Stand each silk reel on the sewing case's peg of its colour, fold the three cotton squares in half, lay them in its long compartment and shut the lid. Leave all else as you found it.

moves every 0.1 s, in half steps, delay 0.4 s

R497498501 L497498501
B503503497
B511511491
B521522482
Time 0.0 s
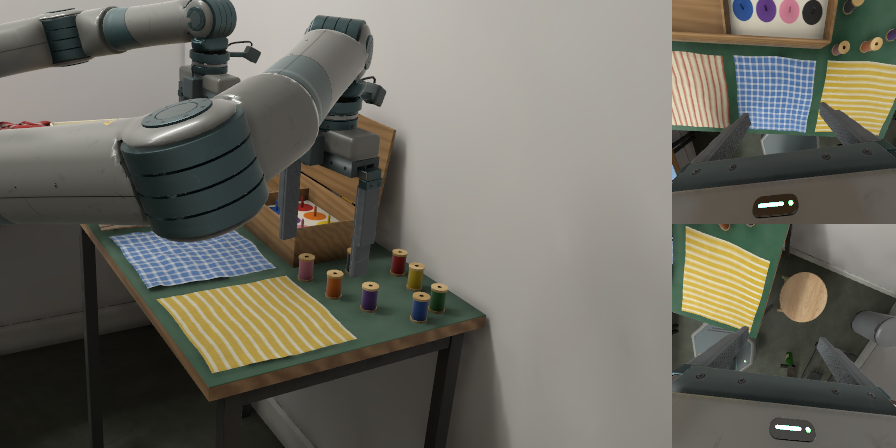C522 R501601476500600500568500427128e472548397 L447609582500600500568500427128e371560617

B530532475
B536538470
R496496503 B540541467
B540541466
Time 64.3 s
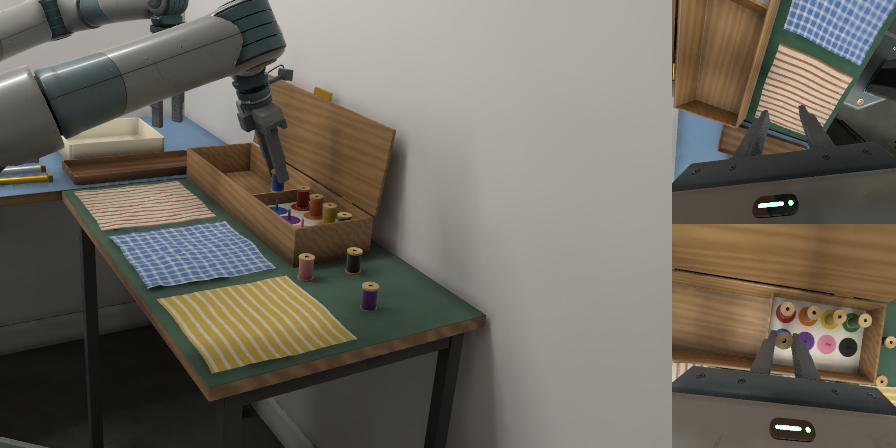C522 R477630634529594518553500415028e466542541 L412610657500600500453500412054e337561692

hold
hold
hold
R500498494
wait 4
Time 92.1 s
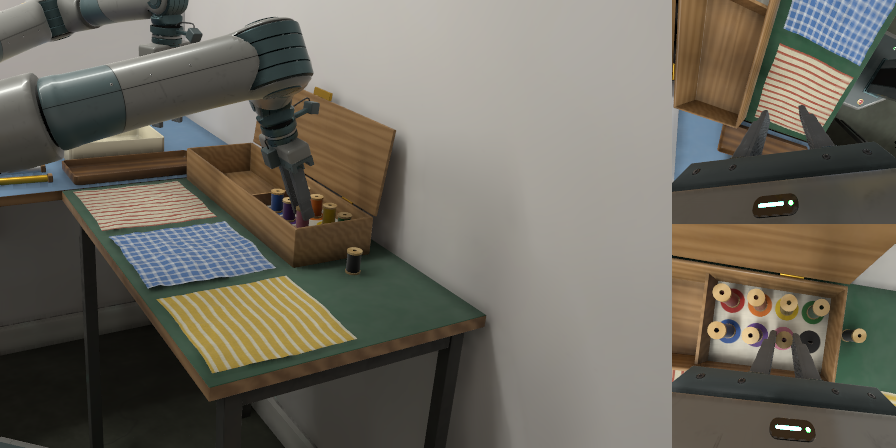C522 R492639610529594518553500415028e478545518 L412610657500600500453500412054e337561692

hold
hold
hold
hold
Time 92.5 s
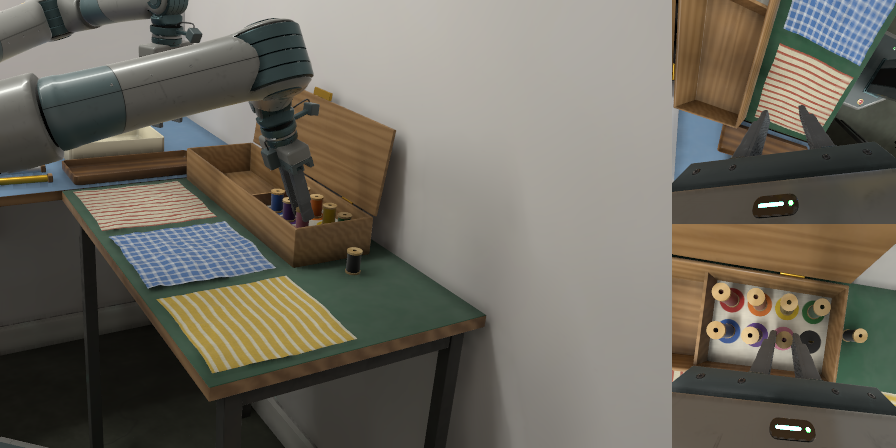C522 R492640610529594518553500415037e478545518 L412610657500600500453500412054e337561692

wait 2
R499494497
R497488497
R494480494
R492472493
R490470492
R490470492
R492476493
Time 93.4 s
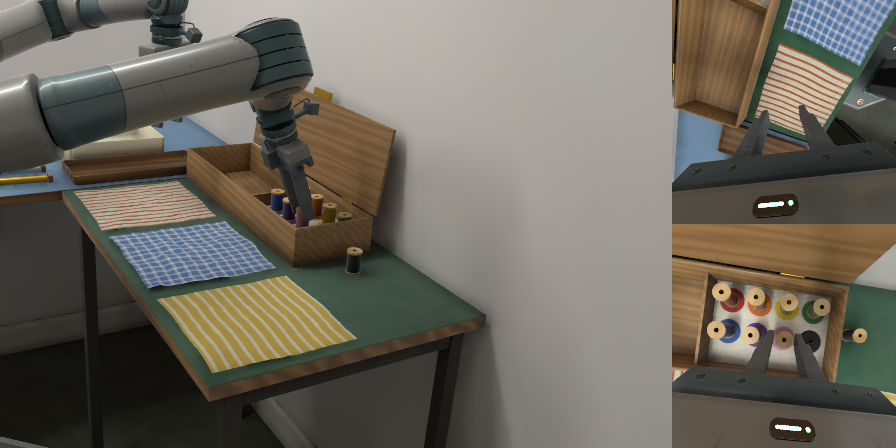C522 R492639610529594518553500415037e477545518 L412610657500600500453500412054e337561692

R496482494
R497490497
hold
hold
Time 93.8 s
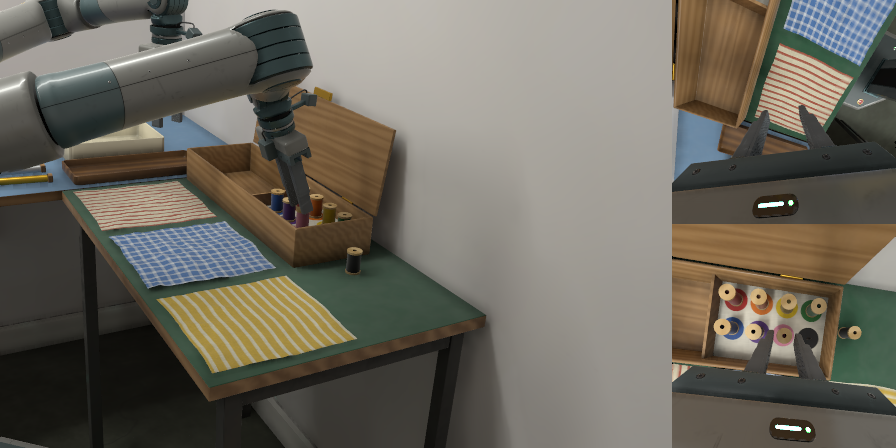C522 R490634609529594518553500415037e477542516 L412610657500600500453500412054e337561692

R502494494
R507488488
R512480479
R517474470500500500504
R527474461
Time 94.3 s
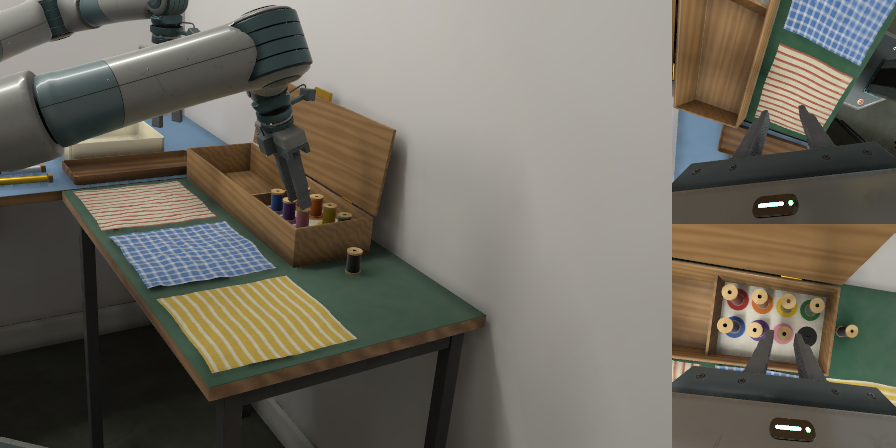C522 R490632609529594518553500415037e477541516 L412610657500600500453500412054e337561692

R535478449500500500505e509492452
R547488434e512496438
R555494424500500500507
R557500419
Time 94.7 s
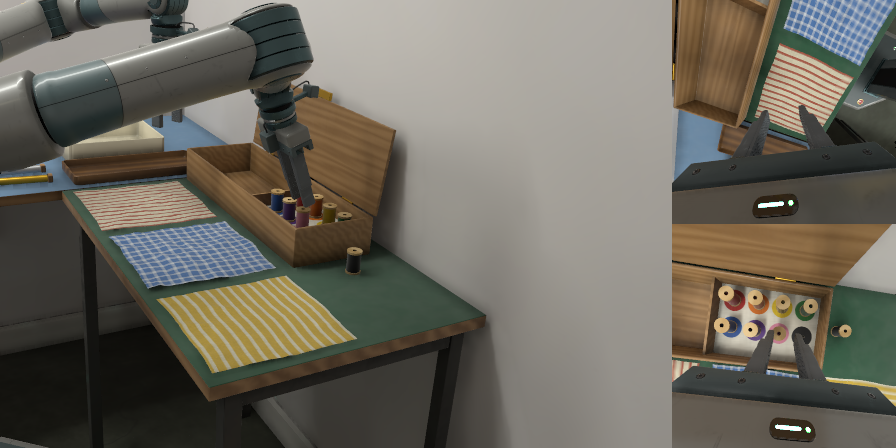C522 R492629605529594518553500415037e478539510 L412610657500600500453500412054e337561692

R557502419
R554506428
R548512439
R540522453
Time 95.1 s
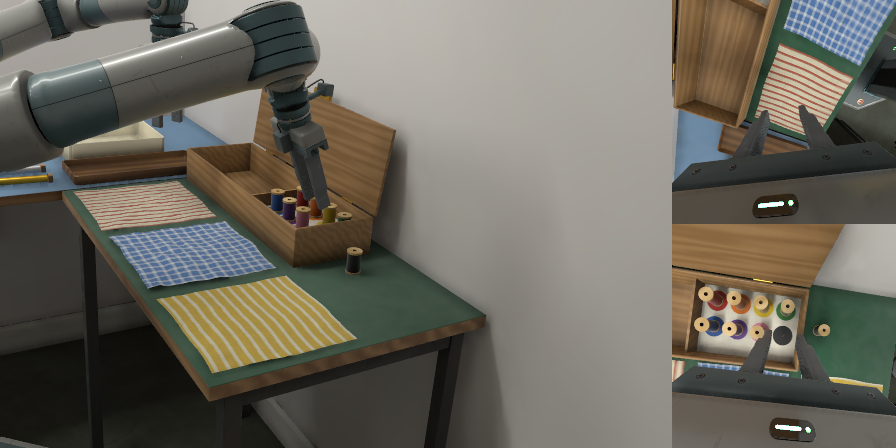C522 R501627593529594518553500415044e480539498 L412610657500600500453500412054e337561692

R535532468
R527542484e508526501
R521548495e508526513
R516552504
